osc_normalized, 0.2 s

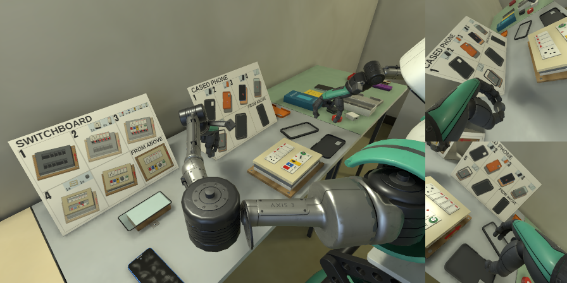R 455 -242 139, -1 1 -100, 97 26 -1, 56, tips 15 12 124, 24 82 125, 6 82 126, -10 40 66, -22 39 60. L 586 219 106, 0 0 -100, -60 80 0, 19, tips 15 -28 124, 24 -61 125, 6 -62 125, -9 -40 59, -21 -39 53. Camera 17 612 633, 67 -47 -58, -59 -81 -2

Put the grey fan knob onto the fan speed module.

[0.000, 0.000, 0.000, 0.000, 0.000, 0.000, -0.17, 0.000, 0.000, 0.000, 0.000, 0.000, 0.000, 0.000, 0.000, 0.000, 0.000, 0.000, 0.000, 0.000, 0.000, 0.000, -0.156, -0.223, 0.028, -0.014, -0.004, -0.443, 0.92, 0.000, 0.000, 0.000, 0.000, 0.000, 0.000, 0.000, 0.000, 0.000, 0.001, -0.003, -0.009, -0.002, -0.007, -0.010]
